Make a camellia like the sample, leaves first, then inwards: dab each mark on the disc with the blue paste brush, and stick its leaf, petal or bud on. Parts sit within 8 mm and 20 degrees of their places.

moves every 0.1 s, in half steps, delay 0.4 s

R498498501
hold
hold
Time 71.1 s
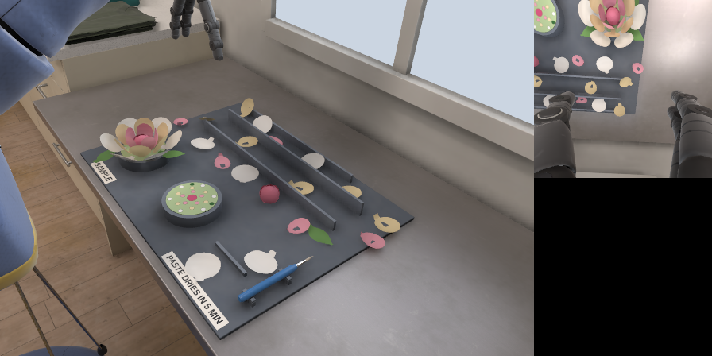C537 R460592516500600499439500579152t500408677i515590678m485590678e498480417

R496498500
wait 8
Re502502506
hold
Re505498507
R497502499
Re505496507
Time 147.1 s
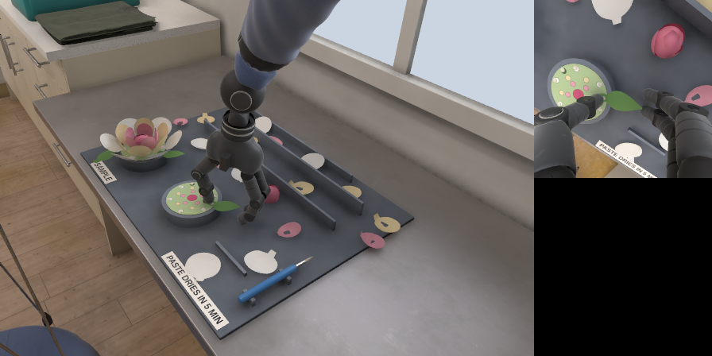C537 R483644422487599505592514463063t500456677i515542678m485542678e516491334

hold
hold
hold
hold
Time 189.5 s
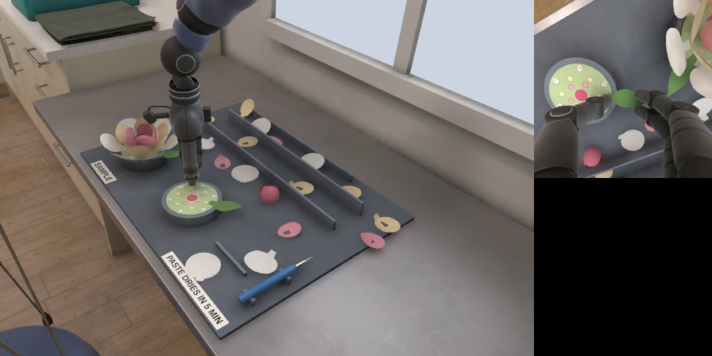C537 R461642448499600502484498599035t500471676i515528678m485530677e524494381

R497500499
hold
R497500499
hold
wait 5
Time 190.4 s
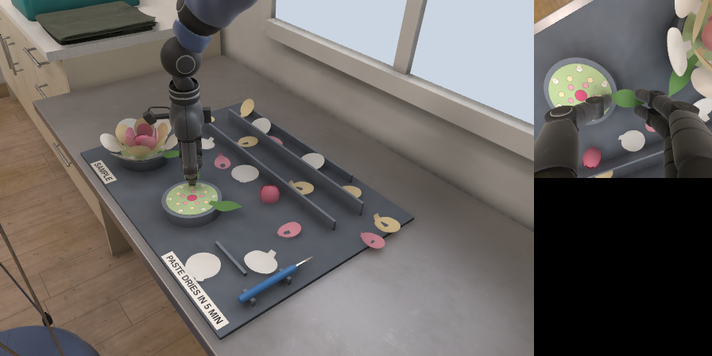C537 R461642448499600502484498599035t500471676i515529678m485530677e524494381

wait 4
Rt500501500i500499500
R496498502t500497500i500502500m500502500
Rt500494500i500504500m500503500
R497498503t500494501i500505500m500504501
R495498504t500492501i500506500m500505501e503494501
R496498506t500493501i500504500
Rt500493500m500502500
R498500501t500495500
hold
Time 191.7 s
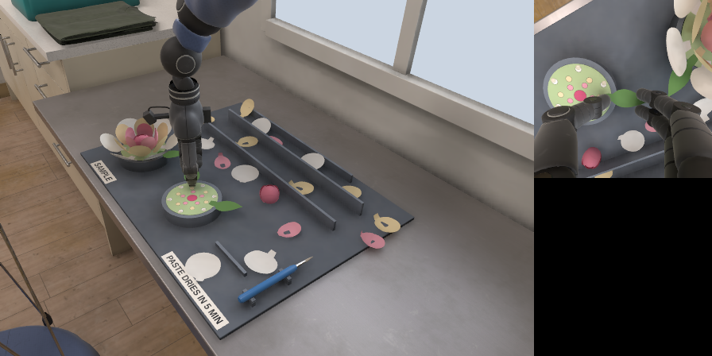C537 R461642449499600502484498599042t500467676i515532678m485532678e524494381

hold
Rt500499501
Rt500500501
Rt500501501
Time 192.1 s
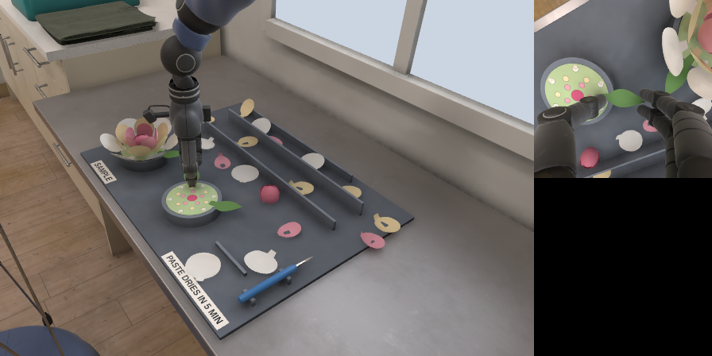C537 R461642450499600502484498599052t500461676i515536678m485535678e524494383

hold
Rt500502500
hold
Rt500502500
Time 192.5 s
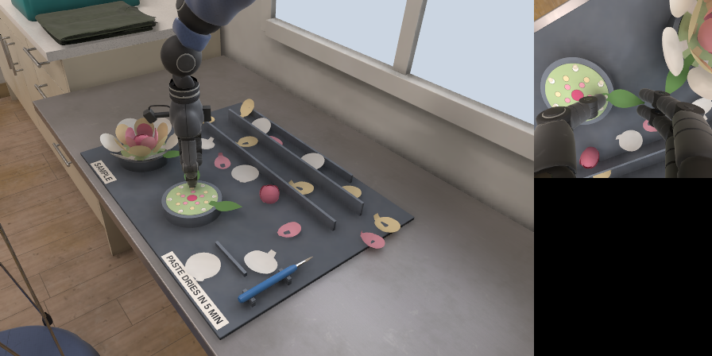C537 R461642450499600502484498599053t500460676i515536678m485535678e524494383

R496500502t500502500
Rt500503500
R497498503
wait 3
Rt500501499
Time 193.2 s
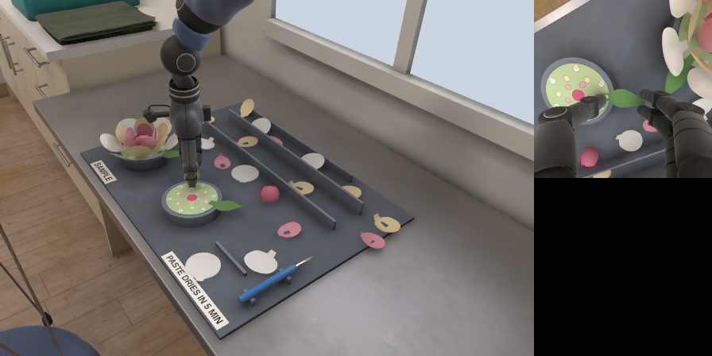C537 R461642450499600502484498599052t500461677i515536678m485535678e524494383

hold
hold
hold
hold
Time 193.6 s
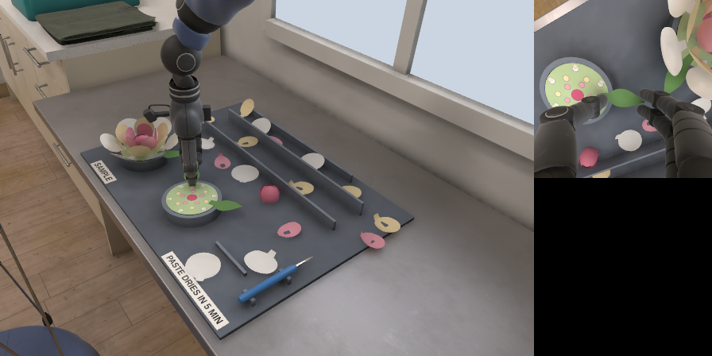C537 R461642450499600502484498599049t500464677i515536678m485535678e524494383

R497496499
Rt500499501
R497496499
hold
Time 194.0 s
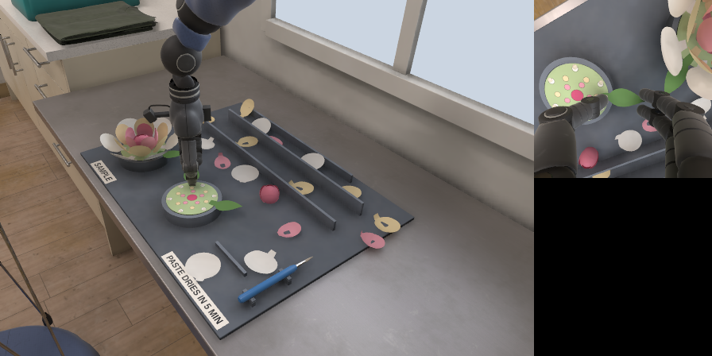C537 R461642450499600502484498599049t500464676i515536678m485535678e524494383

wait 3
R496494500t500499500i500501500m500501500
R496492502
R498488501
R498482501
R498474501
R496468502
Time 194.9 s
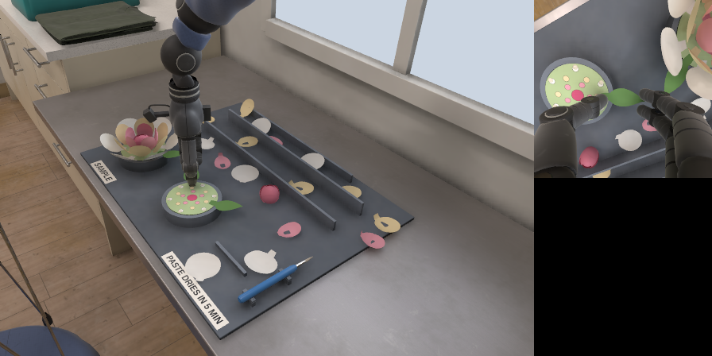C537 R461641450499600502484498599050t500463677i515536678m485536678e524493383

R496462502
R498460494
R503468471
R508480441t500499500i500501500m500501500e500480426
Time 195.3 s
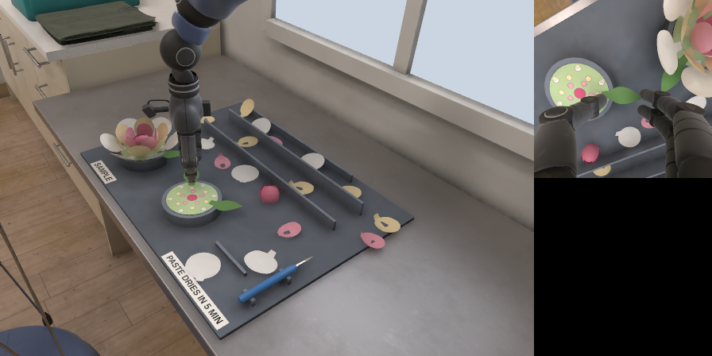C537 R461638450499600502484497599051t500462677i515536678m485536678e524492382

R513494415500502500500e494484401
R516504401e488486386
R516510396
R517512398t500499500i500501500m500501500
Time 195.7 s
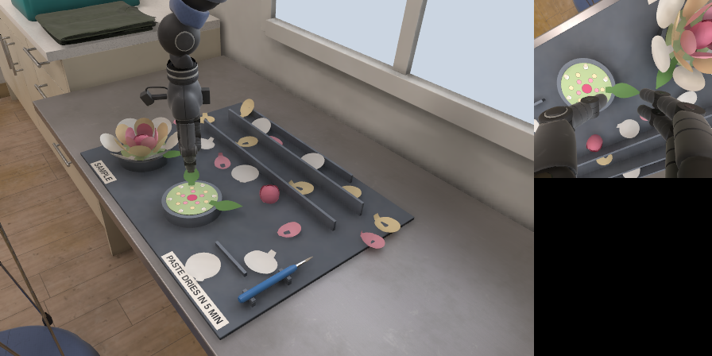C537 R461631448499600502484497599051t500462677i515536678m485536678e524488377

R517514398
R517514398
R517516398499502498500
R516518403t500499500i500501500m500501500
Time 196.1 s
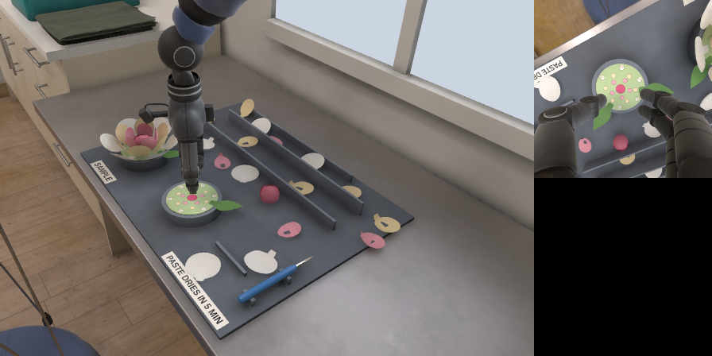C537 R465632429499600503485497599053t500461677i515537678m485537678e523485355

R516518411
R511516422
R509514442
R506512461
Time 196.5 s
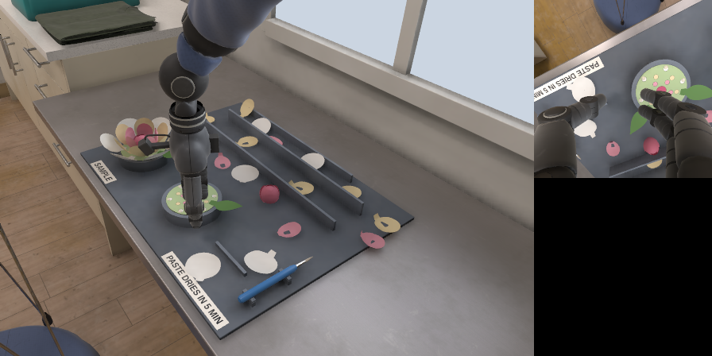C537 R469635410499600503485497599054t500461677i515538678m485538678e516483331

R502506480
R499502492
R497500499
hold
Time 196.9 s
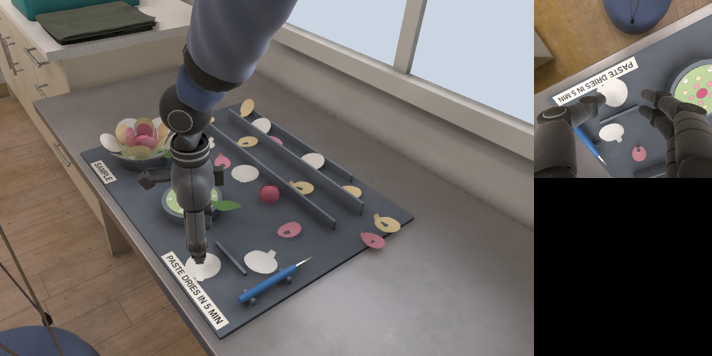C537 R473639391499600502486498599056t500460677i515538678m485538678e510479315

hold
R491506499
R487516501
R491526499497500499500
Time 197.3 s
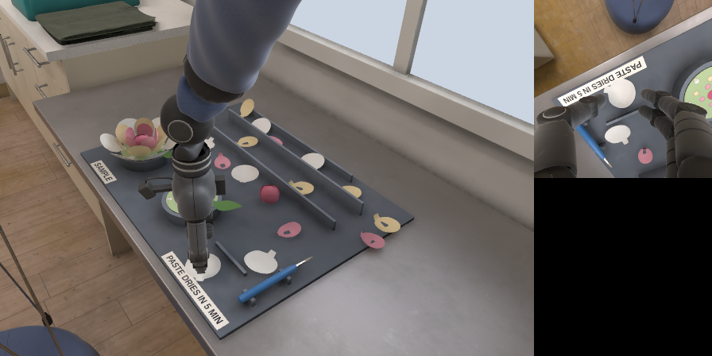C537 R473641388500600502486497599056t500460677i515538678m485538678e509479313

R497528499e507518517
R497522499500500500500e501516508
R497516497
R497508499
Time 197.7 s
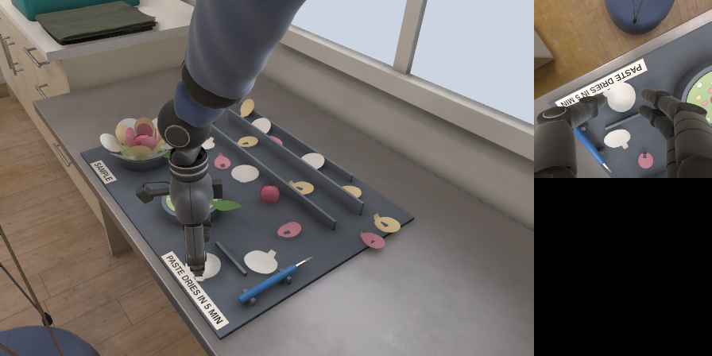C537 R472643388500600502486498599056t500460677i515538678m485538678e510480315

R497502497t500501500
R500502496t500504499i500498499m500497499
R501500493t500504500i500497500m500496500
R503498490t500505500i500495500m500495500
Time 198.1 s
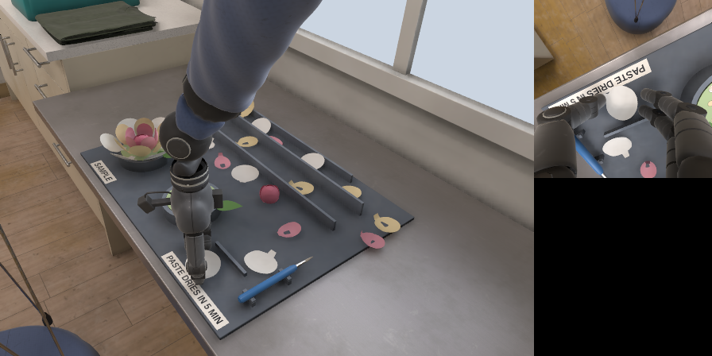C537 R472648388500600501486498599056t500460677i515538678m485538678e511483319

R500498489t500505500m500496500
R500498489t500505500i500496500m500495500
R498498490t500505500i500492500m500495500
R497492493t500504500i500496500m500495500
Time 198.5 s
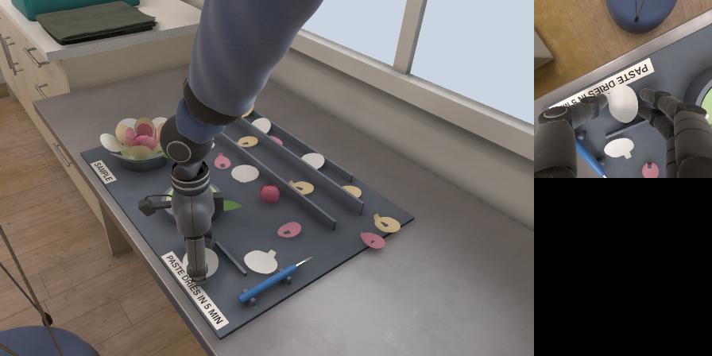C537 R472649387500600502486498599051t500463676i515537678m485536678e511483318

R498486496t500504500i500493500m500495500
R498482496t500504500m500495500
R498482496t500504500i500492500m500496500
R498482496t500504500i500496500m500496500
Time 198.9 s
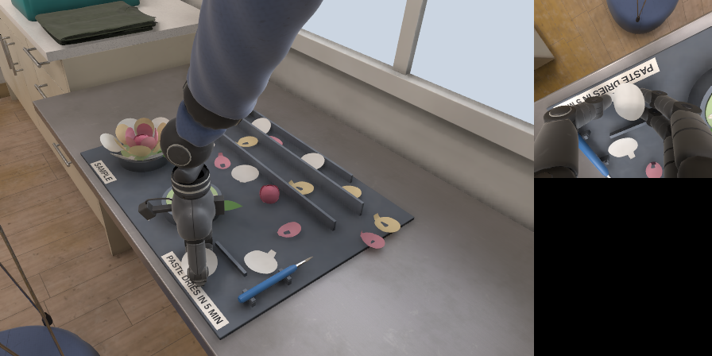C537 R473649385500600502486498599039t500470676i515531678m485531678e510482316

R498482496t500504500i500496500m500496500
R497482497t500504500i500496500m500496500
R497484497t500504500i500496500m500492500
R498486496t500504500i500496500m500496500
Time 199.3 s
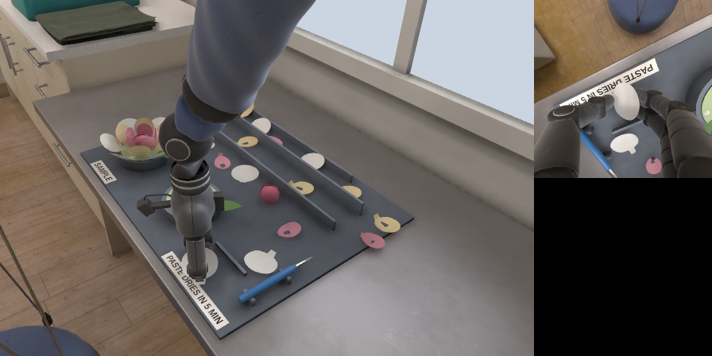C537 R473646384500600502486498599026t500475676i515523678m485525678e509480314

R500488494t500504500i500496500m500495500
R500490494t500504500i500496500m500495500
Rt500504500i500496500
R497496499t500504500i500496500m500495500
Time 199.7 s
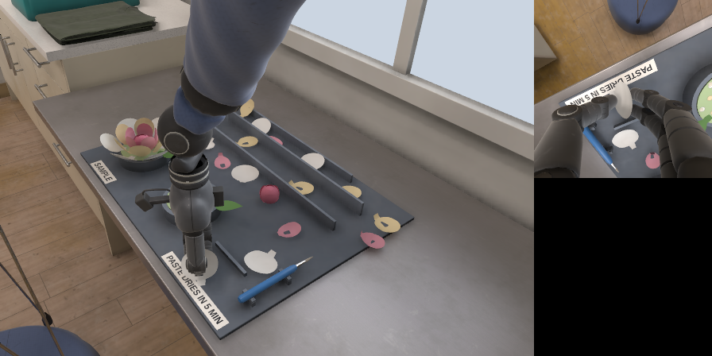C537 R473643383500600502486498599016t500480676i515519678m485519678e508479311

Rt500504500i500496500m500495500
R497494499t500504500i500496500m500495500
R497492499t500504500i500495500m500495500
R497488499t500504500i500495500
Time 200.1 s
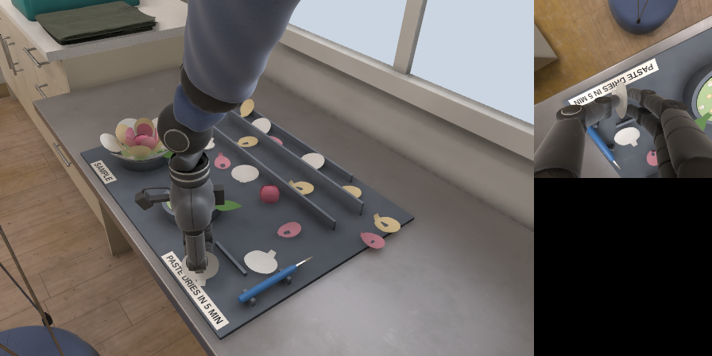C537 R473641382500600502486498599008t500484676i515515678m485514678e507477309

R497486499t500501499i500499499m500499499
R497478499t500504498i500498498m500497498
R496472500
R496466500t500505498i500497499m500496498
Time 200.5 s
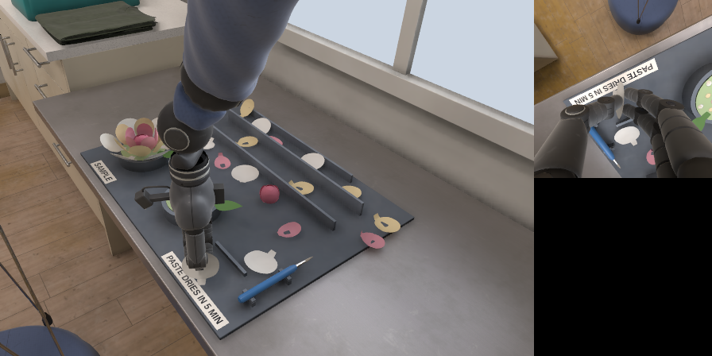C537 R473641382500600502486498599000t500488676i515510678m485509678e506477309

R497464499m500496499
R498476501
R498490501
hold
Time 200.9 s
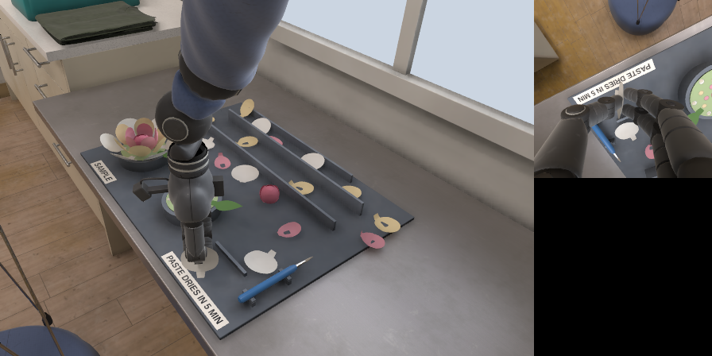C537 R473636382500600502486498599000t500489676i515510677m485508678e505475306

R498498501
R497496503
R497490519494504502500
R495484536489506505500
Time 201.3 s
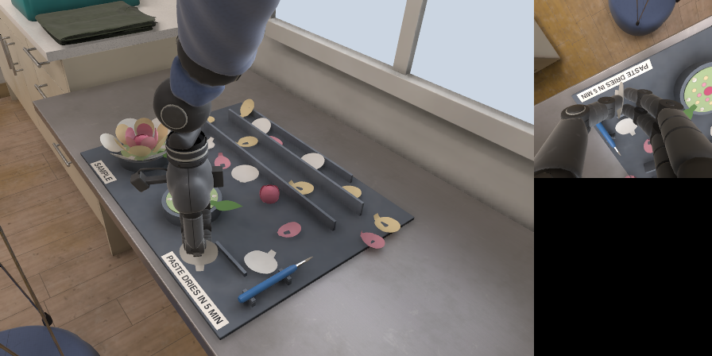C537 R473632382500600502486498599000t500489676i515509678m485508678e503473303

R496488560481510508500
R497492577475514508500
R498496585473514507500
R497500583473514507500
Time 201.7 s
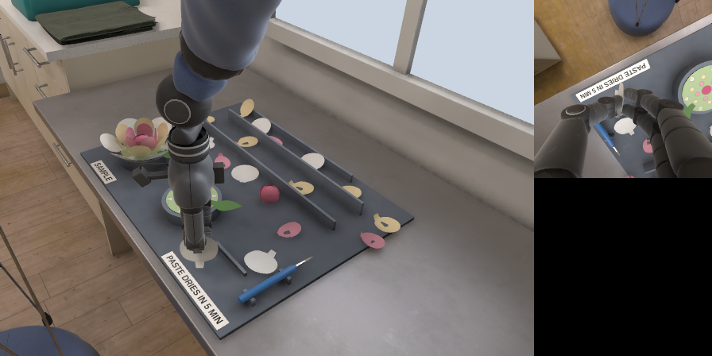C537 R473631385498600500487500599000t500489676i515509678m485508678e504474305

R495502582473514507500e545542652
R495502582471514508500e536540656
R495502584470514506500e526536660
R494506587469516504500
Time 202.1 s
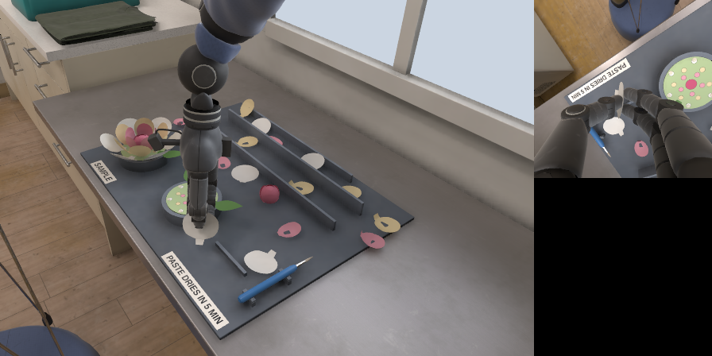C537 R473630397493599486495514599000t500489676i515509678m485508678e515484328

R496508590469514504500
R495508588469514504500
R495508584471514503500e487530652
R493510578472512501500e481510659
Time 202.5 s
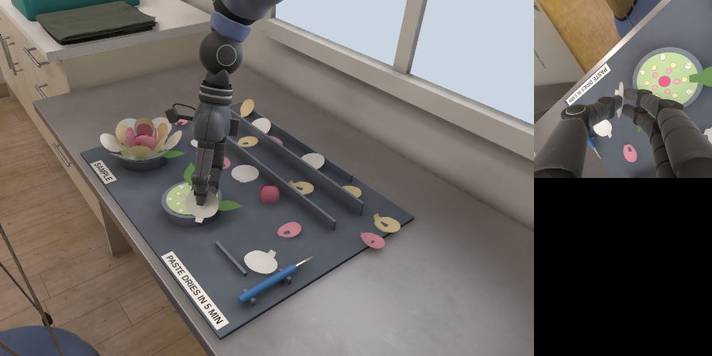C537 R472631416485592465505536593000t500489676i515509678m485508678e523493361

R494512576474510500500e473496662
R496512575474510500500e464494660
R499512565477508501500e458498645
R496510549483506500500e461496615
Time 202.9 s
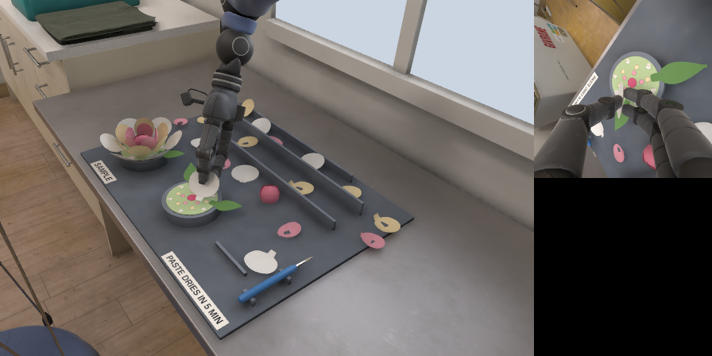C537 R471633435478582448514556582000t500489676i515509678m485508678e522500394

R498508531489504500500e470490579
R498504512e482490551
R499502503499500498500e490492528
hold
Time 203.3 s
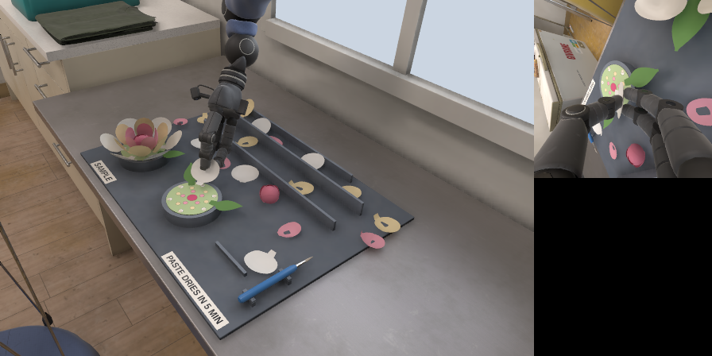C537 R471636449473571435518570569000t500489676i515509678m485508678e514499427

hold
hold
R503504501498500501500e492504516
R508508503497500503500e486504525
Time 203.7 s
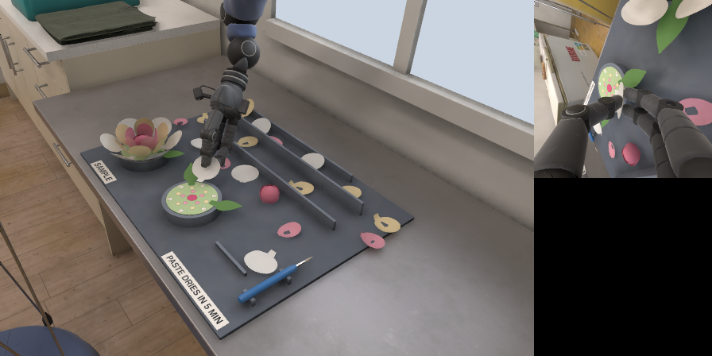C537 R471637452473569433519572566000t500489676i515509678m485508678e510497438

R503510503e486502529
R500510500e488500524
R497506499
R497500499
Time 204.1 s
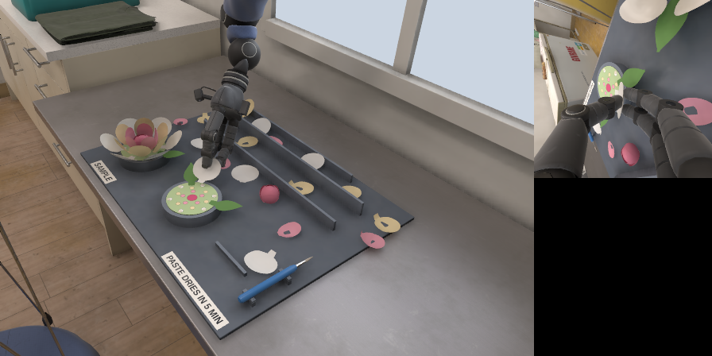C537 R472638452472568432519573566000t500489676i515509678m485508678e509496440

hold
R497498499
hold
hold
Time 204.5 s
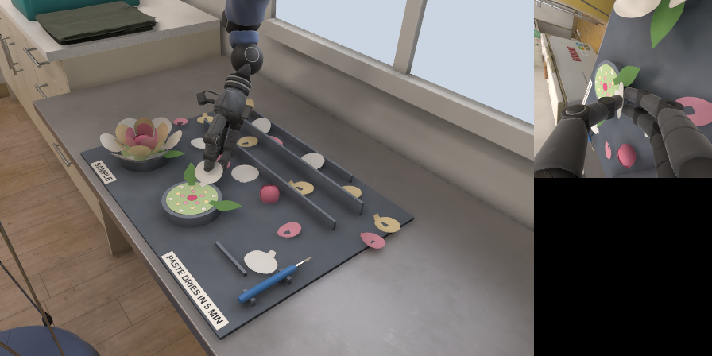C537 R472640453472568432518574565000t500489676i515509678m485508678e508496444

hold
hold
R497498499
hold
hold
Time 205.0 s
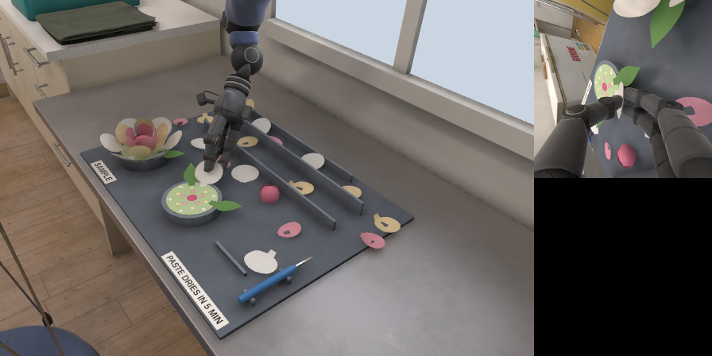C537 R472641453472568432519573565000t500489676i515509678m485508678e508496444

hold
hold
Rt500502499i500499500m500498499
Rt500499500i500499500m500499500
Rt500498500i500502500m500502500
